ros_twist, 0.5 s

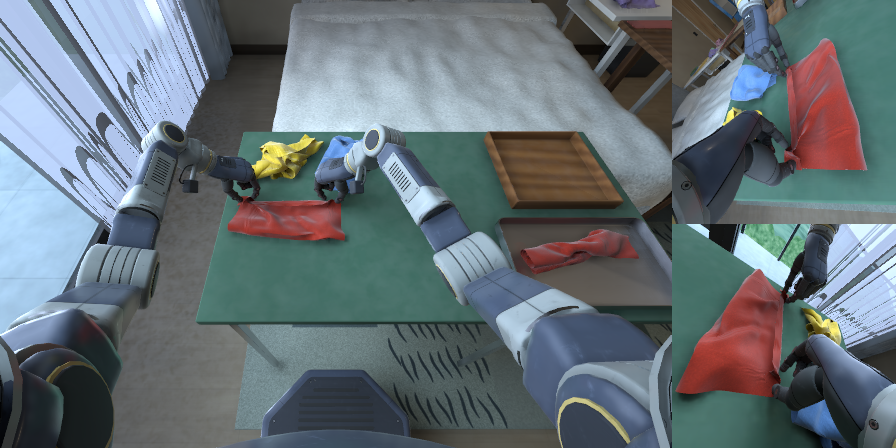R 578 14 823, 1 0 -100, 31 95 0, 12, tips 15 29 124, 15 66 125, 6 44 71, -10 41 63, -21 39 58. L 583 240 823, 1 0 -100, -33 95 -1, 11, tips 15 -29 124, 15 -66 125, 7 -44 70, -10 -40 64, -21 -39 58. Base. Head 0 57. Camera 73 1 1452, 56 0 -83, 0 -100 0

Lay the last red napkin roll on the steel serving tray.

right_twist: {linear: {x: 0.002, y: -0.005, z: 0.002}, angular: {x: 0.00, y: 0.00, z: 0.00}}
right_gripper: {position: 0.015}
right_thumb: {thumb_x: 0.001, thumb_y: 0.003, thumb_z: 0.001}
right_index: {index_x: 0.001, index_y: -0.004, index_z: 0.002}
right_middle: {middle_x: 0.000, middle_y: -0.001, middle_z: 0.004}
right_ring: {ring_x: 0.000, ring_y: -0.001, ring_z: 0.004}
right_little: {little_x: -0.001, little_y: 0.000, little_z: 0.002}
left_twist: {linear: {x: 0.002, y: 0.005, z: 0.003}, angular: {x: 0.00, y: 0.00, z: 0.00}}
left_gripper: {position: 0.015}
left_thumb: {thumb_x: 0.000, thumb_y: -0.003, thumb_z: 0.000}
left_index: {index_x: 0.001, index_y: 0.005, index_z: 0.000}
left_middle: {middle_x: -0.001, middle_y: 0.000, middle_z: 0.008}
left_ring: {ring_x: 0.000, ring_y: 0.000, ring_z: 0.003}
left_little: {little_x: -0.001, little_y: 0.001, little_z: 0.003}
cmd_vel: {linear: {x: 0.000, y: 0.000}, angular: {z: 0.000}}
head: {pan: 0.00, tilt: 0.00}
